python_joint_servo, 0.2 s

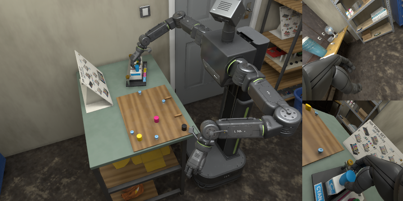R joints 101 91 -119 98 95 -35 -12, 463 -472 141, 0 0 -100, 97 26 0, 24, tips 13 20 104, 20 57 105, 5 56 105, -8 36 47, -18 35 43. L joints 98 90 -101 110 57 -68 62, 472 487 231, 0 0 -100, -82 -57 0, 39, tips 13 -13 105, 20 -65 106, 6 -65 105, -9 -34 56, -18 -33 50. Torso joints 760. Base. Camera 733 930 1127, -18 -70 -69, -95 31 -7
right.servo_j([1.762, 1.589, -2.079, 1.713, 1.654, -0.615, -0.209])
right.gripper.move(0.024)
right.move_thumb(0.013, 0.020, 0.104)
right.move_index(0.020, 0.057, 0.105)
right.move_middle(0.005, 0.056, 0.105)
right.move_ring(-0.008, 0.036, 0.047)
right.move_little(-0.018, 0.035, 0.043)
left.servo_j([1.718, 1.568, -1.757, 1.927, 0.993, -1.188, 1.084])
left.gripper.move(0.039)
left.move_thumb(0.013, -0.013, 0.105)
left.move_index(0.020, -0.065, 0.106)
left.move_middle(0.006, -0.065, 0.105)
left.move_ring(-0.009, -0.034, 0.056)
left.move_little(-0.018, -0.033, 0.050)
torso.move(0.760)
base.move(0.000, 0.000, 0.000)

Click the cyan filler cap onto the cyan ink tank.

right.servo_j([1.753, 1.583, -2.087, 1.706, 1.660, -0.598, -0.216])
right.gripper.move(0.009)
right.move_thumb(0.015, 0.040, 0.098)
right.move_index(0.019, 0.046, 0.102)
right.move_middle(0.005, 0.046, 0.101)
left.move_middle(0.006, -0.066, 0.105)
left.move_ring(-0.009, -0.033, 0.056)
left.move_little(-0.018, -0.033, 0.049)
